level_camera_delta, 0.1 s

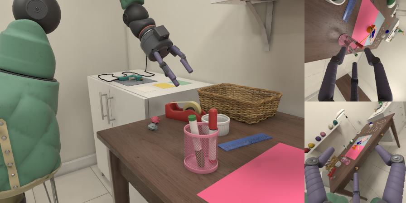R -323 4 207, 100 9 -3, -4 10 -99, 102. L 69 118 661, 48 69 -54, 84 -53 8, 52. Camera 321, -1 27 96, 100 4 0

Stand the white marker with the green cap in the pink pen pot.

R500500500500500500501 L502486554499482498500
